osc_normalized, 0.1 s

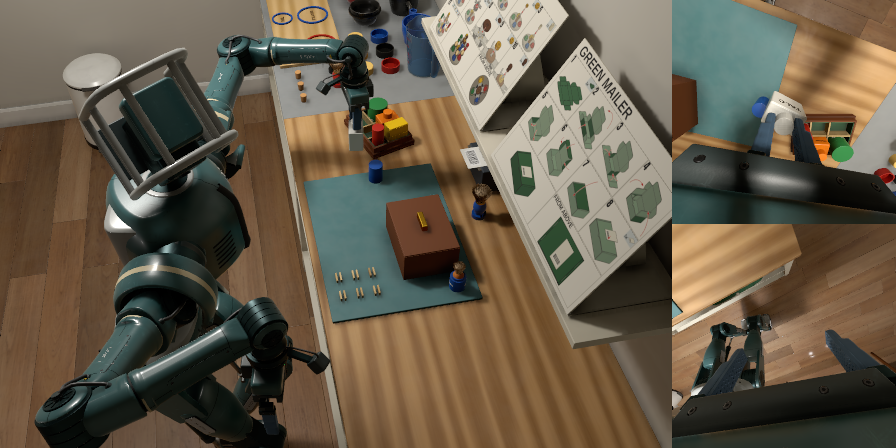R 259 -372 1119, 0 0 -100, 0 -100 0, 110. L 371 476 1025, 0 -1 -100, -27 96 -1, 25. Base. Camera 430 -1031 2242, -6 68 -73, 100 4 -4

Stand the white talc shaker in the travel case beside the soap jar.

[0.000, 0.000, 0.000, 0.000, 0.000, 0.000, -1.00, 0.009, 0.161, -0.004, -0.008, -0.001, 0.103, 1.00, 0.000, 0.000, 0.000]
